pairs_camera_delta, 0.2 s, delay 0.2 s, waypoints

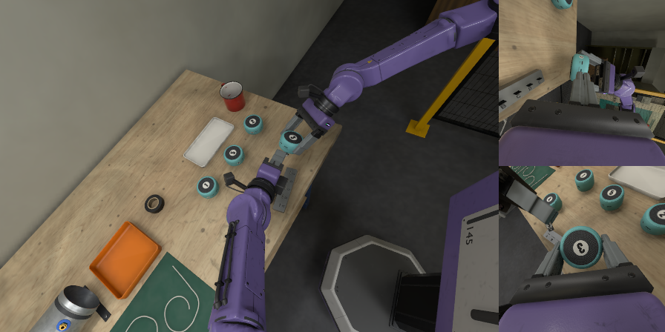R 126 -73 682, -59 66 47, -36 -73 59, 70. L 83 -28 628, 40 -63 66, 16 -66 -73, 0. Camera 691, -18 -45 -88

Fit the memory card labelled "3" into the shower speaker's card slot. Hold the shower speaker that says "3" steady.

R: position x=+0 y=+0 z=-1 rotation rx=+0.0 ry=-0.1 rz=+0.0 grip=-10 | L: position x=-8 y=-15 z=+11 rotation rx=-0.1 ry=+0.0 rz=+0.0 grip=+1
